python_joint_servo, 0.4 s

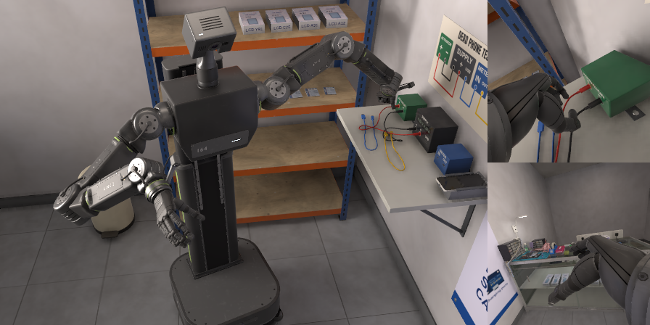R joints 31 57 -15 138 31 -66 98, 517 -206 296, 60 61 -52, 80 -52 30, 81, tips 13 -10 103, 18 89 104, 3 90 105, -11 90 102, -24 88 86. L joints 41 116 -107 68 90 -47 134, -35 820 65, 8 29 -95, 96 -29 -1, 13, tips 14 -21 91, 14 -57 92, 6 -36 60, -9 -34 52, -18 -33 47. Torso joints 715. Base. Camera 1234 -361 1026, -74 29 -60, 39 92 -4
right.servo_j([0.534, 0.995, -0.255, 2.403, 0.541, -1.159, 1.715])
right.gripper.move(0.081)
right.move_thumb(0.013, -0.010, 0.103)
right.move_index(0.018, 0.089, 0.104)
right.move_middle(0.003, 0.090, 0.105)
right.move_ring(-0.011, 0.090, 0.102)
right.move_little(-0.024, 0.088, 0.086)
left.servo_j([0.719, 2.025, -1.875, 1.184, 1.568, -0.814, 2.335])
left.gripper.move(0.013)
left.move_thumb(0.014, -0.021, 0.091)
left.move_index(0.014, -0.057, 0.092)
left.move_middle(0.006, -0.036, 0.060)
left.move_ring(-0.009, -0.034, 0.052)
left.move_little(-0.018, -0.033, 0.047)
torso.move(0.715)
base.move(0.000, 0.000, 0.000)

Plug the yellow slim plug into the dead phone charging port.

right.servo_j([0.534, 0.995, -0.254, 2.402, 0.542, -1.158, 1.714])
left.servo_j([0.717, 2.041, -1.869, 1.206, 1.566, -0.815, 2.333])
left.move_index(0.014, -0.058, 0.091)
left.move_middle(0.005, -0.037, 0.062)
left.move_ring(-0.009, -0.034, 0.055)
left.move_little(-0.018, -0.032, 0.049)
